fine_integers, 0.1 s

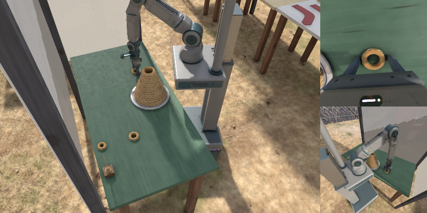R 431 -109 15, 1 0 -100, 34 -94 0, 83. Base. Camera 293 1309 1207, -2 -66 -75, -100 3 0
43102,-10901,1459,30915,5424,96,8260,0,0,0

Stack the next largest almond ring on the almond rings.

43117,-10906,1452,30914,5427,96,7960,0,4,-1
